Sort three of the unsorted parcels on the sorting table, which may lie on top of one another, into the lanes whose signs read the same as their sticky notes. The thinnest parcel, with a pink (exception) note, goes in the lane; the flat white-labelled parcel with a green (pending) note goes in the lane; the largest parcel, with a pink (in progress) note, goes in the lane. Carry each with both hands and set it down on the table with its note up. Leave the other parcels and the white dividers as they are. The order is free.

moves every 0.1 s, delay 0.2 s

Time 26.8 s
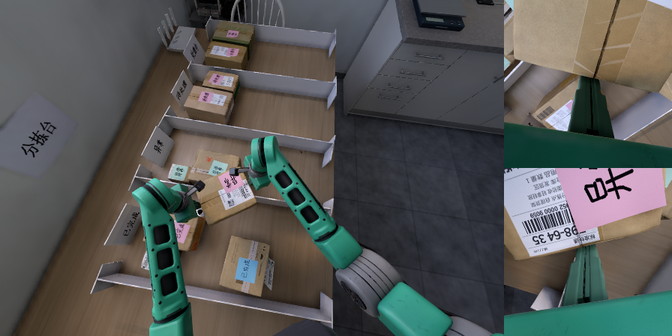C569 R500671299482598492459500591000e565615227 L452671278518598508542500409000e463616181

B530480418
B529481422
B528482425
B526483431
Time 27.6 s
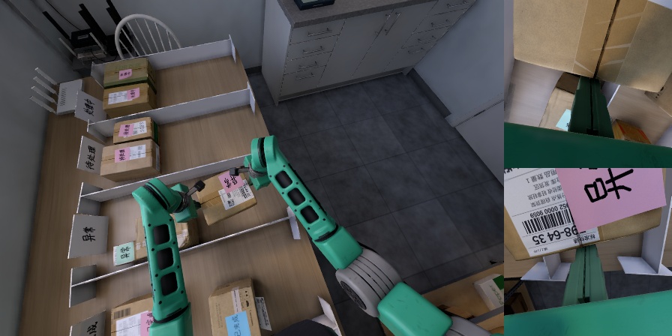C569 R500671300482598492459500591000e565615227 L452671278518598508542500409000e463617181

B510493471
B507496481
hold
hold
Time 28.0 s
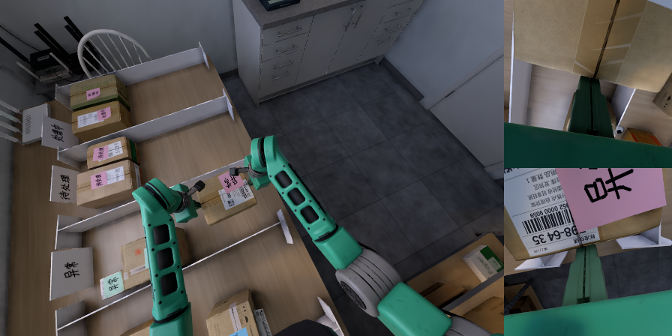C569 R500671299483598492459500591000e565615227 L452671278518598508542500409000e463616181

hold
hold
hold
hold
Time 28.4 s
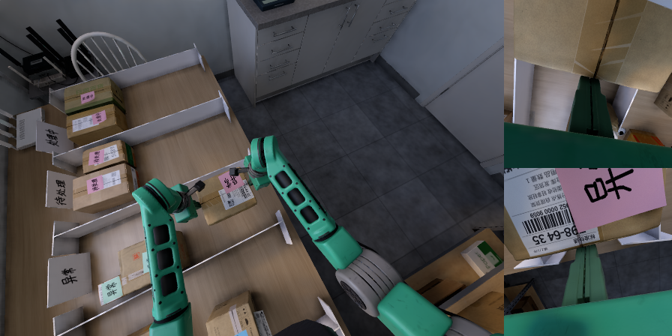C569 R500671299483598492459500591000e565615227 L452671278518598508542500409000e463616181

hold
R495501498e499503500 L505501502e500503500
R495507498e499509500 L505507502e500509500
R495515497e499516500 L505515502e500517500
R495521497e500522500 L506522502e500522500
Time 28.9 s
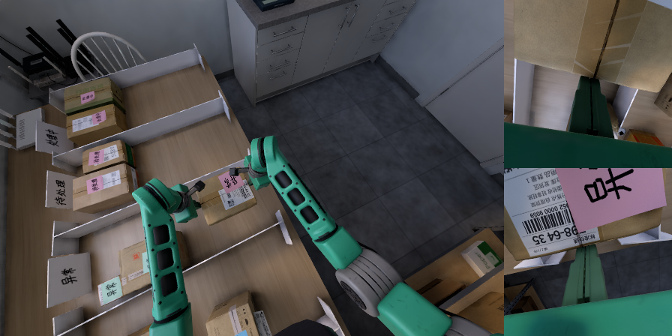C569 R500671299483598492459500591000e565615227 L452671278518598508542500409000e463617181

R495526497e500525500 L505527502e500525500
R495528498e500526500 L506528502e500526499
R495526498e500525500 L506526502e500526500
R495523498e499525500 L505523502e500525500
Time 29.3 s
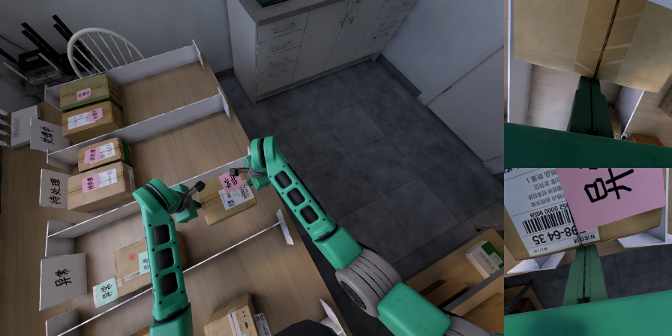C569 R500672299483598492459500591000e565615227 L452672278518598508542500409000e463617181

R495523497e500525500 L505524502e500525500
R495523497e500525500 L505523502e500525500
R495523497e499525500 L505524502e500525500
R495522498e499525501 L505522502e500525500
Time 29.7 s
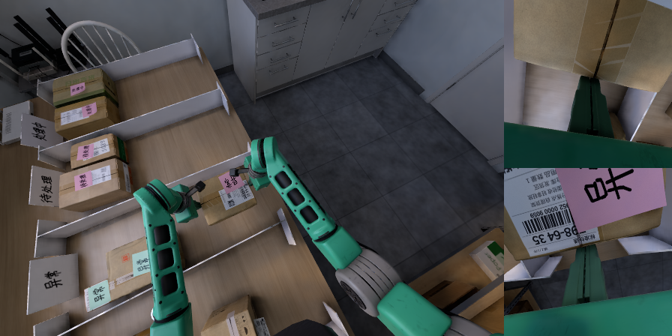C569 R500673299483598492459500591000e565615227 L452672278518598508542500409000e463617181

R494522498e499525501 L505523502e500525500
R495523498e499525500 L506524502e500525500
R495522497e500524500 L506522502e500525500
R495517497e500523500 L506517502e500523500
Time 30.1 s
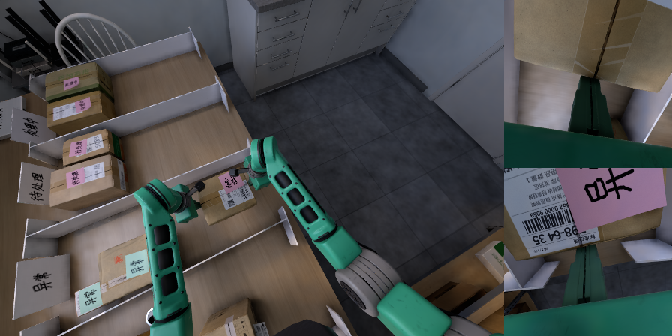C569 R500673300483598492459500591000e565615227 L452672278518598508542500409000e463617181

R494509497e499516500 L505510502e500516500
R494503498
hold
hold
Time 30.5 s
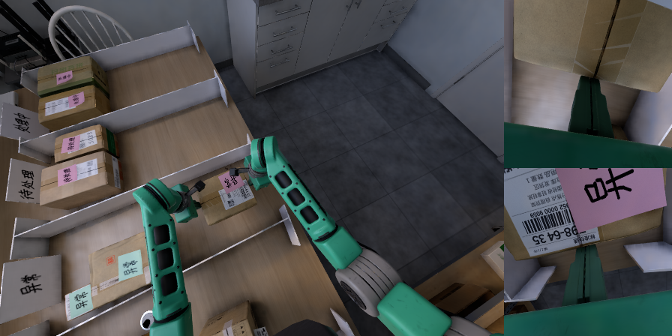C569 R500671299483598492459500591000e565615227 L452671278518598508542500409000e463617181

hold
hold
R495506498 L505506502
R495516498 L505516502
R495528498 L505529502
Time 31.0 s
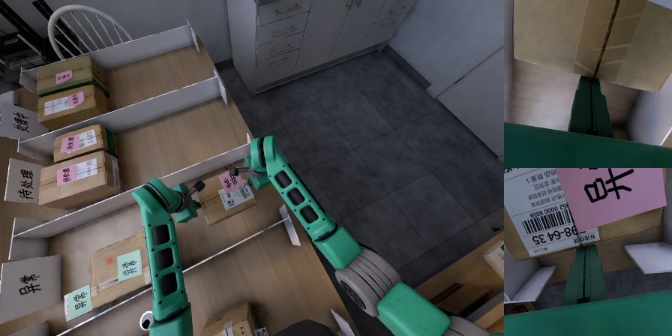C569 R500671299483598492459500591000e565615227 L452671278518598508542500409000e463617181

R494536498 L505537503
R495540498 L505540503
R494539498 L505539503
R495535498 L505535503
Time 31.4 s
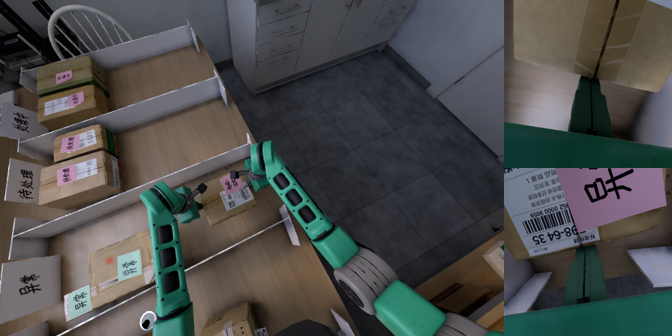C569 R499681300483598492459500591000e565617228 L452681278518598508542499409000e463619181

R495530498 L505530502
R495524498 L505524503
R495519498 L505519502
R495513498 L505513503
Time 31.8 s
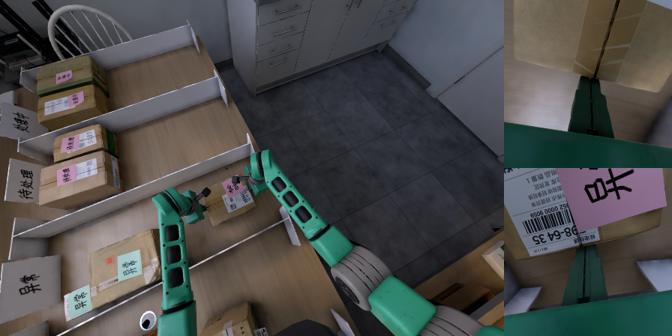C569 R499695300483598492459500591000e564619229 L452695278518598508542499409000e463621182

R494508498 L505509502
R494504498 L505505503
hold
hold
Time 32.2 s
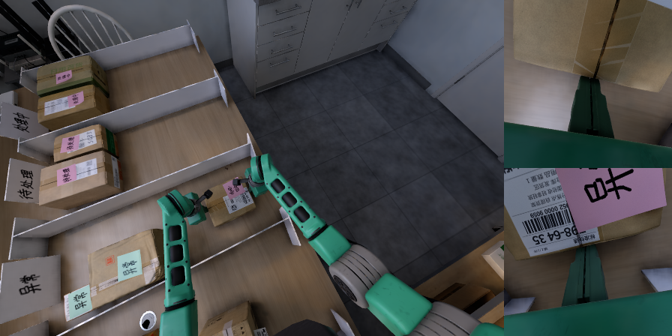C569 R499702300483598492459500591000e564620229 L452701278518598508542500409000e463622183

R495499497
hold
R497499499 L503500501
R502498501 L498499499
R507493504 L493494496
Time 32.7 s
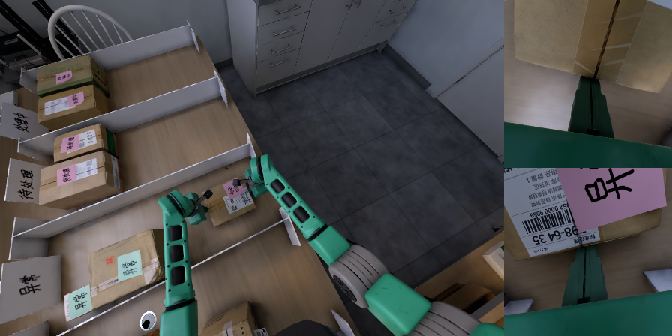C569 R499702300483598492459500591000e564621229 L452702278518598508542500409000e463622183

R510483505 L490483496
R508467504 L491468496
R506447503 L494447498
R505433503 L494433497
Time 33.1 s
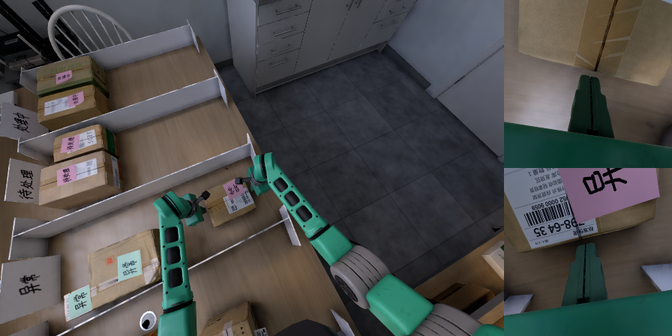C569 R501699301481598491459500591000e565620229 L450699277519598509542500409000e463622182

R507426503 L494425497
R510428503 L492428495
R515433504499500500500 L490433493
R518441505 L488442491499501499500
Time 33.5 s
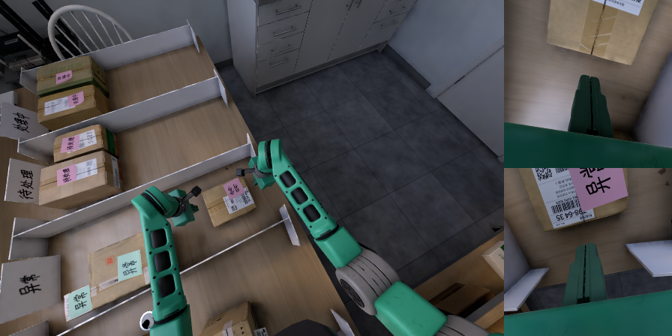C569 R504676302481598492459499591000e567617227 L447676276519598509542500409000e463618180

R519451504499500501500 L487452491
R517461504 L488462492500501499500
R514471503 L491472493
R510481502499500500500 L494482494
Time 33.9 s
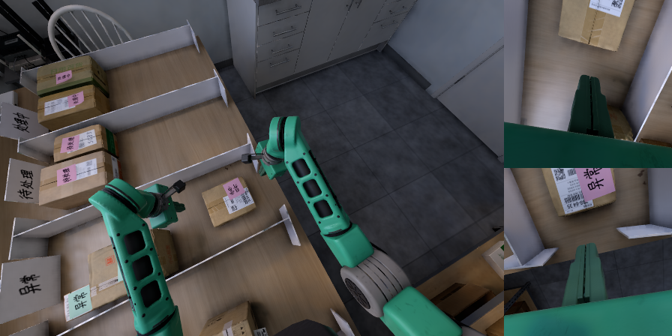C569 R510653303480598492459499591000e567612228 L443653273520598509541500409000e462613181

R505491501 L496491497
hold
hold
hold
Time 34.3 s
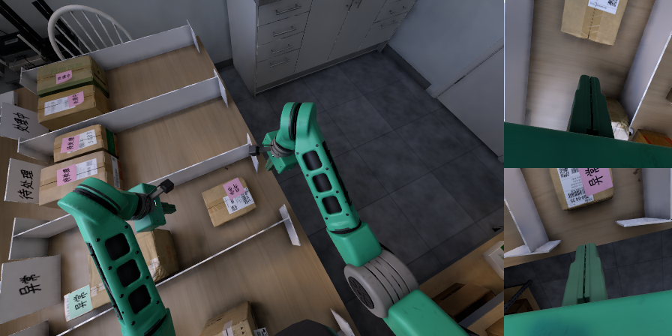C569 R514644304479597491459499591000e568609228 L440644271520597510541500409000e461610181

hold
B499501502
B498503507
B497505513
B495508518
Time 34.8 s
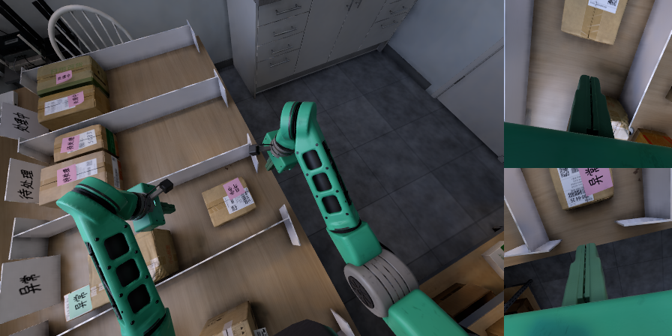C569 R514644304479597491459500591000e568608229 L440644271520597509541500409000e461610181

L500499500 B493510524
R500500499 B492512530
B491514536
B489517541
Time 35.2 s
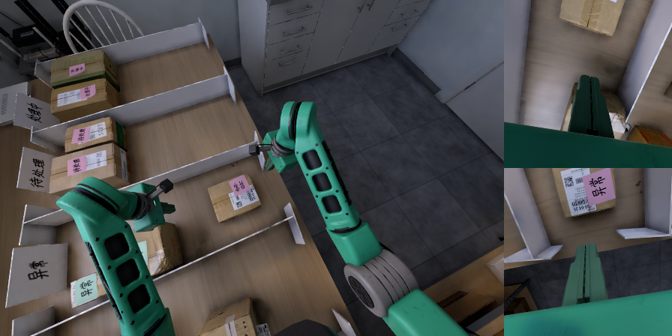C569 R514644305479597491459500591000e568608229 L440644271520597509541500409000e461610181

B487519545
B486521550
B485522555
B483524560
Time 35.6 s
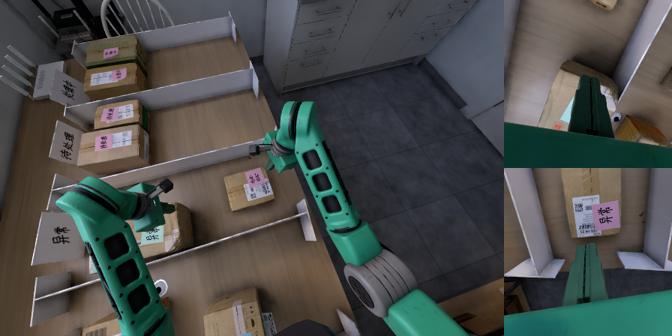C569 R514644304479597491459500591000e568608229 L440644271520597509541500409000e461610181

B482525564
B481527568
B479528572
B478530575
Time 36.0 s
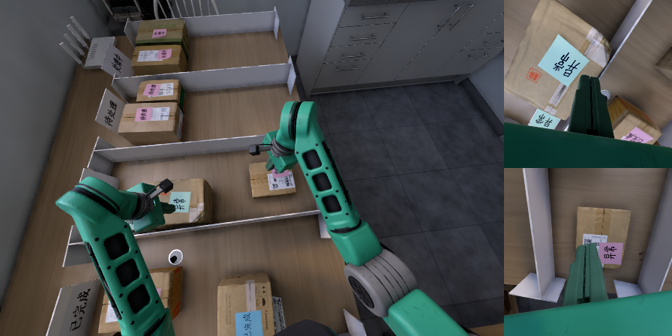C569 R514644304479597491459500591000e568608229 L440644271520597509541500409000e461610181

B477531578
B477532581
B476533583
B475534585
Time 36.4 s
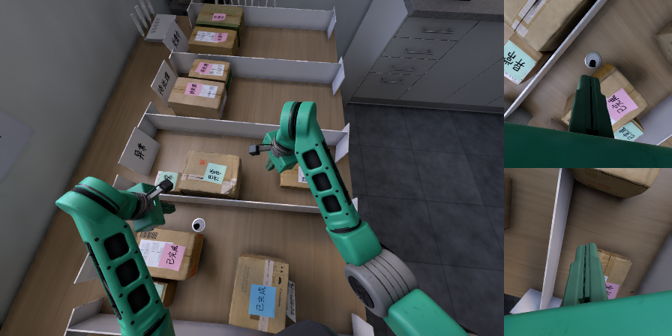C569 R514644304480597491459500591000e568608229 L440644271520597509541500409000e461610181

B475534586
B475534588
B474535588
B474535589
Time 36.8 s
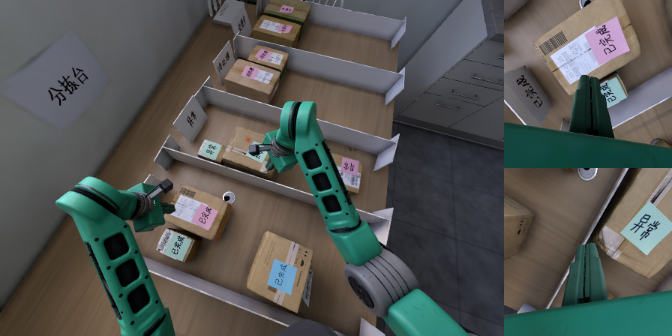C569 R514644304479597491459500591000e568608229 L440644271520597509541500409000e461610181

B474535589
B474535588
B474535587
B475534587
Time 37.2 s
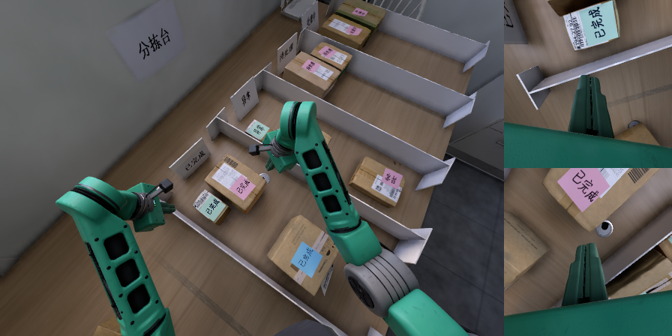C569 R514644304479597491459500591000e568608229 L440644271520597509541500409000e461610181

B476533585
B476533583
B476532581
B477531579
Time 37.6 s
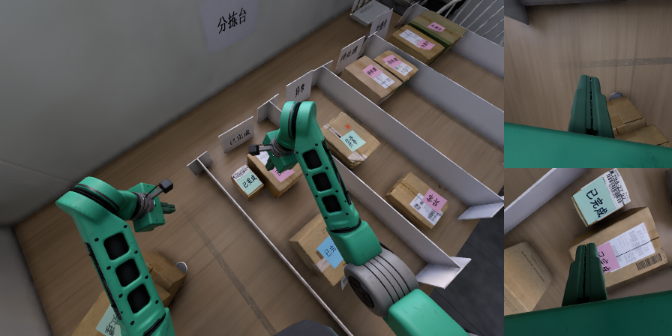C569 R514644304480597491459500591000e568608229 L440644271520597509541500409000e461610181

B478530576
B480529572
B481527569
B482526565
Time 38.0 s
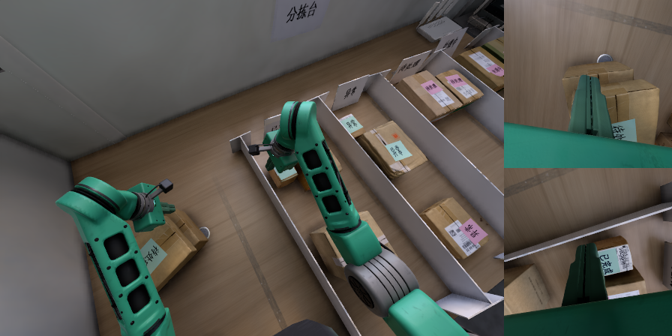C569 R514644304480597491459500591000e568608229 L440644271520597509541500409000e461610181

B483525561
B484523555
B486520551
B487518547
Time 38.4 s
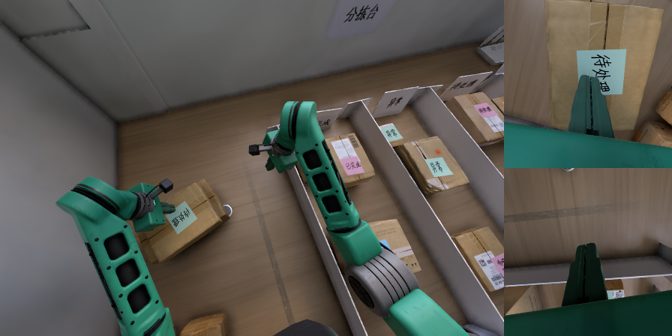C569 R514644304479597491459500591000e568608229 L440644271520597509541500409000e461610181

B489517542
B490515536
B492513530
B493510525
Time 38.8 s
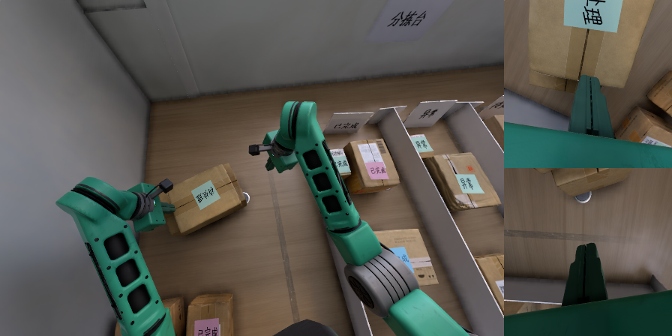C569 R514644304480597491459500591000e568608229 L440644271520597509541500409000e461610181

B495508519
B496506514
B498503508
hold
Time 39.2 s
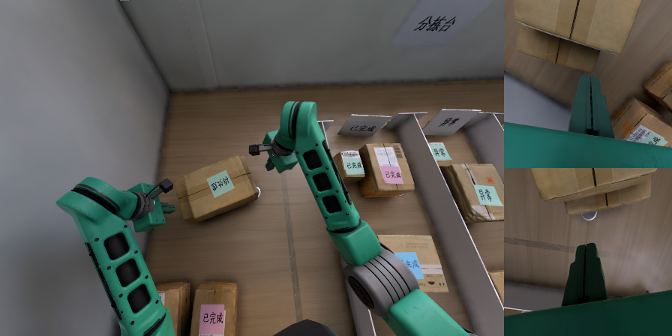C569 R514644304479597491459500591000e568608229 L440644271520597509541500409000e461610181

hold
hold
hold
R495505504500501500500 L497504509500501500500
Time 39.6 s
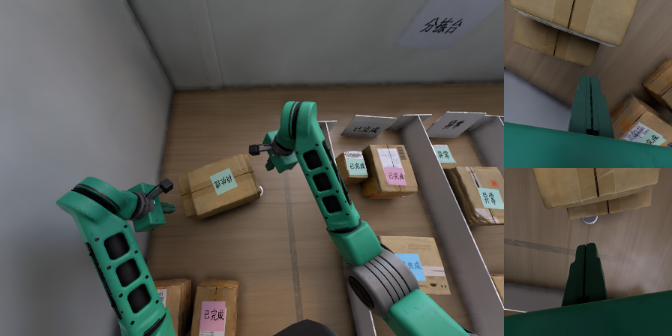C569 R514644304479597491459500591000e568608228 L440644271520597509541500409000e461610181

R490510509500503499500 L494510519500503501500
R486520513500504499500 L491520526499504501500
R486526512501504499500 L492526524
R491531507 L496531516500502500500
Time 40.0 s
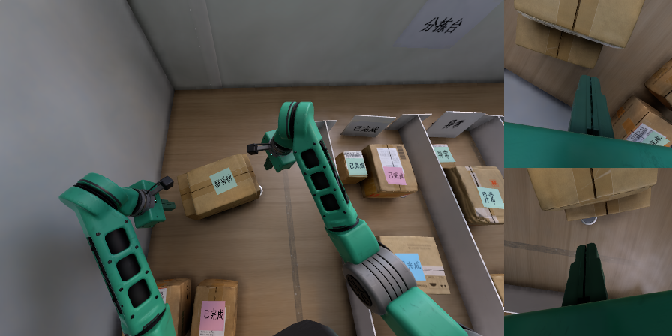C569 R513646306480598491460500592000e567609230 L439646274520598509539500408000e460610184

R494529503 L499530509
R497524501500501500500 L501525504
R498518500 L501518502
R499510500 L501510501
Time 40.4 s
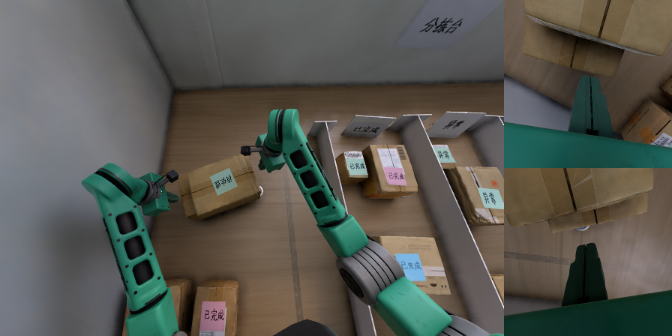C569 R509657309481598492463500593000e565612232 L437657281520598507536499407000e458612190

hold
hold
hold
R495500498 L505500502500500501500
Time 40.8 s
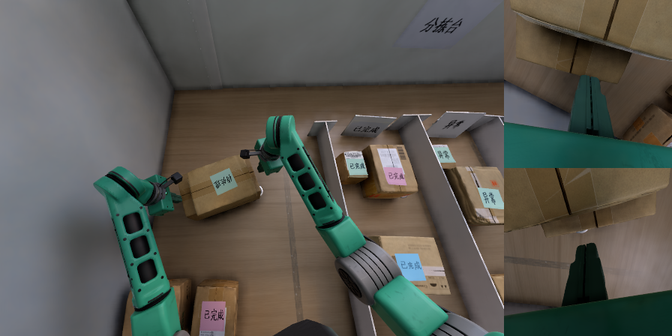C569 R508662309481598492464500593000e565614232 L437662282520598508536500407000e458614190

R485500494 L515500506
R478499492 L522500509
R477499492 L523500509
R482500493 L518499507
R487500495 L513499505
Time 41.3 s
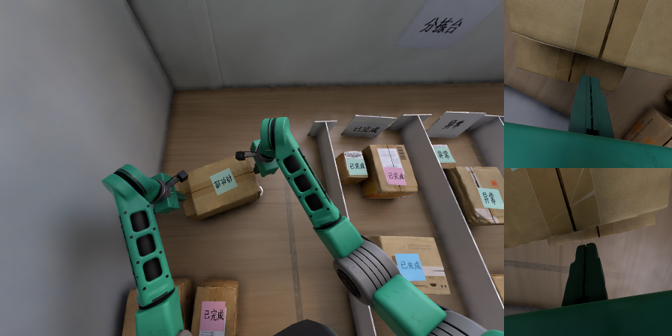C569 R503661307481598492464500593000e564614232 L442662284519598508536500407000e459614190

R490500495500499501500 L511499504
hold
L509500502
R493500495
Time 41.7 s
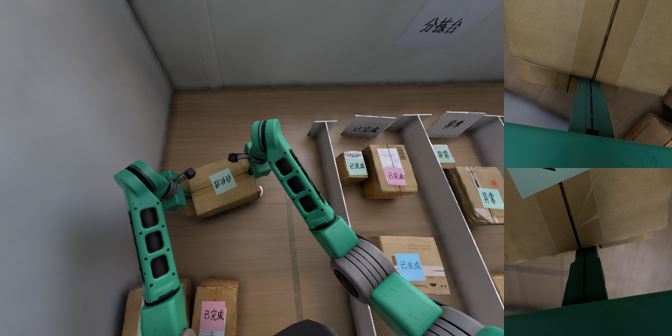C569 R500661307482598494464499593000e562614233 L446662286517598507537501407000e460614191

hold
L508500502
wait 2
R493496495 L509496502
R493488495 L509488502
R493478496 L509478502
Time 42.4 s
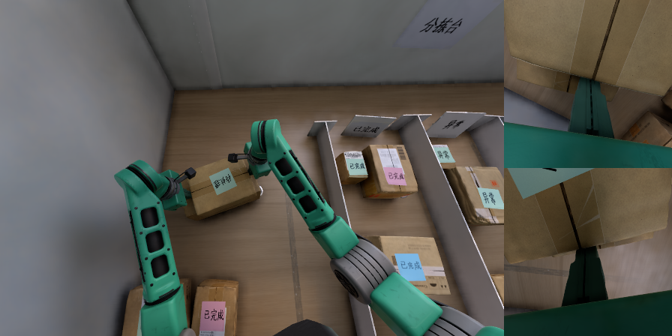C569 R500661307482598494464499593000e563614233 L446661286517598507537500407000e460614191

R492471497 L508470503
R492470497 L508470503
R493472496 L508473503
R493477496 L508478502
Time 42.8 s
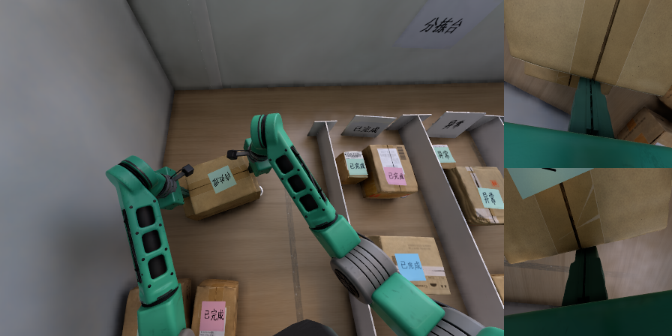C569 R500654307482598494464499593000e562612233 L446654285516598507537501407000e460612192

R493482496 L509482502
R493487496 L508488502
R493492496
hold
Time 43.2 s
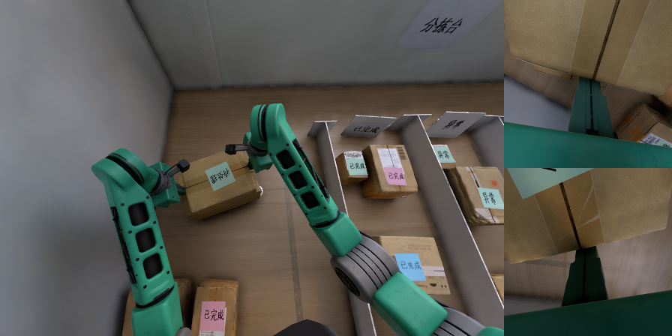C569 R500646307482598494464499593000e561610234 L446646285517598507537501407000e460609193

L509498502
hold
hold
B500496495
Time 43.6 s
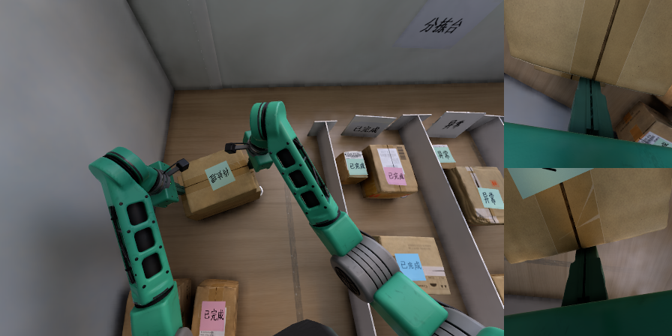C569 R500645307482598494464499593000e561609235 L446645285517598507537501407000e460609193

B501489486
L510499503 B502480475
B502471465
B502464456
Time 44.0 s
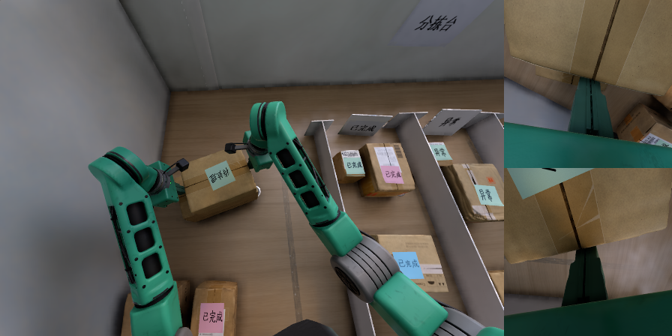C569 R499645306482598494464499593000e560609235 L446645285517598507537501407000e459609192

B502458447
B503452439
B502446433
B502441426
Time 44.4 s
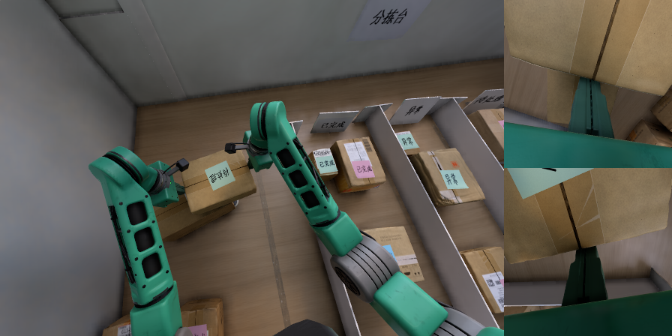C569 R499645307482598494464499593000e558609234 L446645285517598507537500407000e458609191

B502438422
B502436419
B501434417
L510499502 B501434417
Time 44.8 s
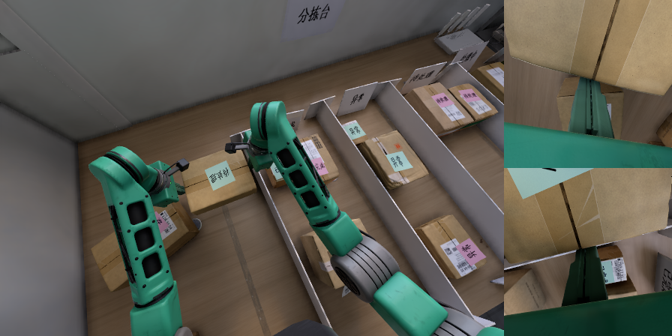C569 R499645307482598494464499593000e557609234 L446645285517598507537500407000e457609190

B502434418
B502436420
B502439424
B502444429
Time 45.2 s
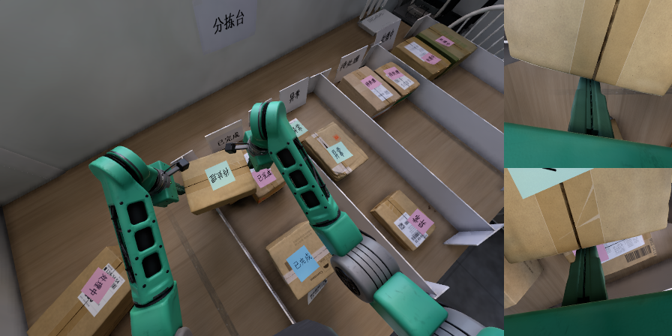C569 R500645307482598494464499593000e557609234 L446645286517598507537500407000e457609190

B502448434
B502453441
B502460450
B502467459
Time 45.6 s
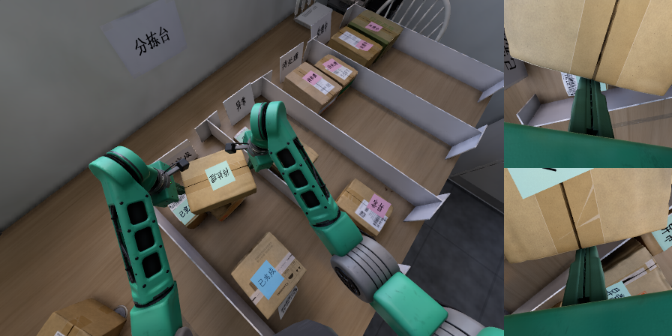C569 R500645307482598494464499593000e558609234 L446645286517598507537500407000e457609191

B502475468
B502483478
B501491489
hold
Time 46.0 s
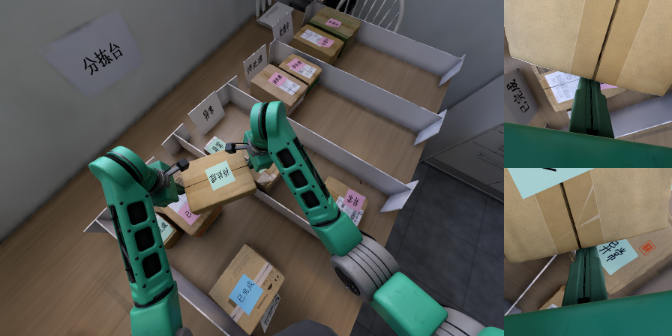C569 R500645307482598494464499593000e560609234 L446645286517598507537500407000e459609192

hold
hold
hold
hold
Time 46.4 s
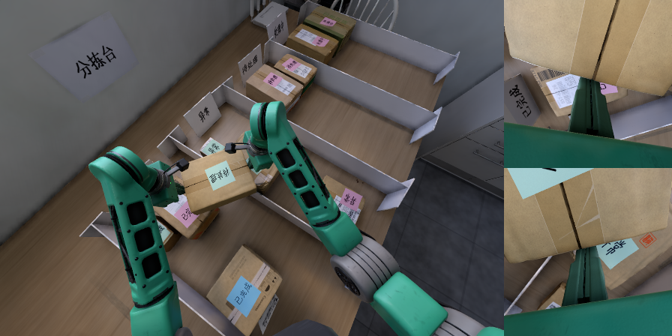C569 R499645306482598494464499593000e561609235 L446645285517598507537500407000e460609194

hold
hold
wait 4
B504498494
B510494485
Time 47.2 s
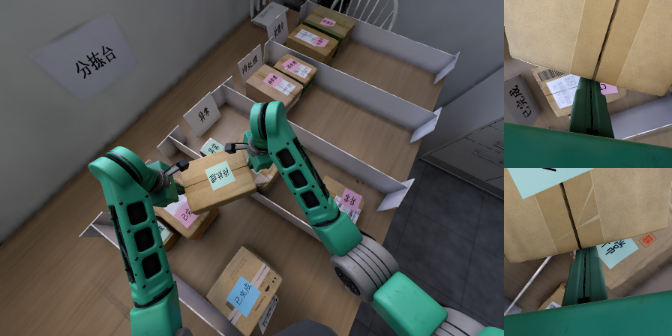C569 R500645307482598494464499593000e561609235 L446645286517598507537501407000e460609193

R493498498 B518490474
L510498505 B525485464
B531481455
B536477446
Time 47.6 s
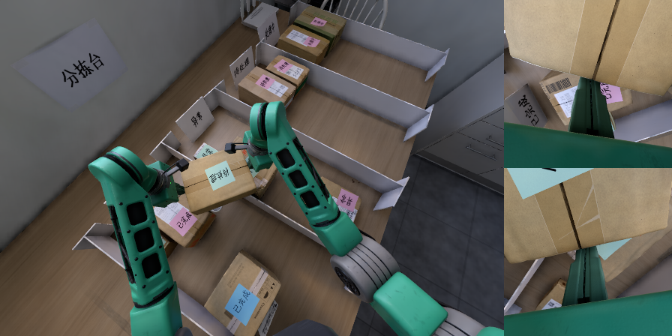C569 R499645306482598494464499593000e560609234 L446645285517598507537501407000e459609191

B541474439
B545471432
B548468427
B551466422
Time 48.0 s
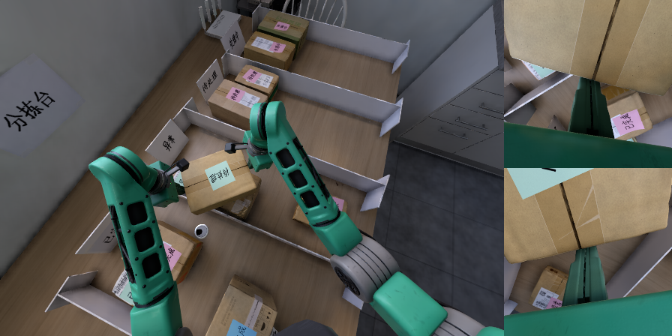C569 R499645307482598494464499593000e560609233 L446645285516598507537500407000e459609189

B553464420
B554464418
B554463417
B554464417
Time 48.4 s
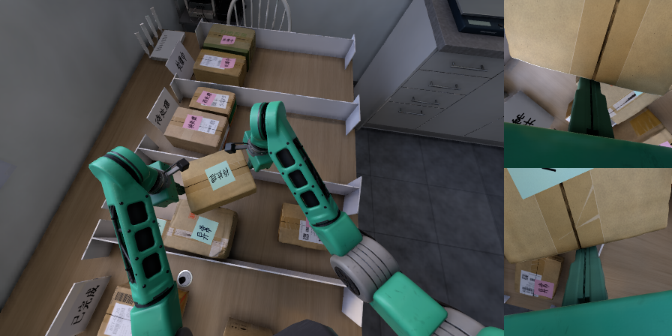C569 R499645307482598494464499593000e560609232 L446645286516598507537500407000e459609188

L510499503501501497500 B553465420
B550467424
B547469428
B543471434
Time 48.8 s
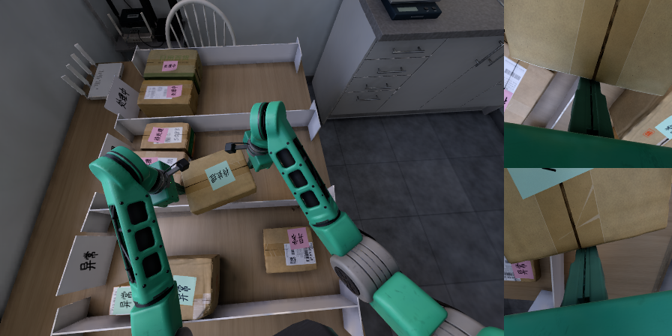C569 R499645307482598494464499593000e560609233 L446645286516598507537500407000e459609188

R493499494 B539474441
B534478449
L509498501 B528483458
B522487467
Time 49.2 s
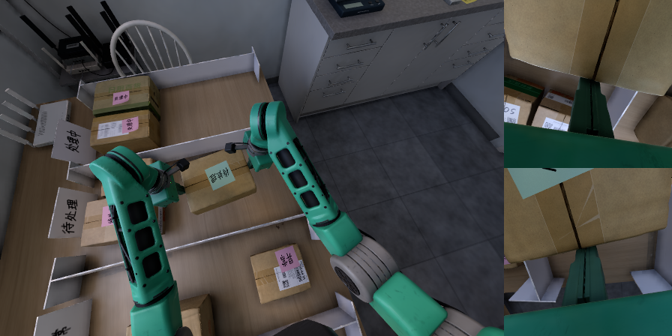C569 R500645307482598494464499593000e560609233 L446645286516598507536500407000e459609190

B515492478
B509496488
hold
hold
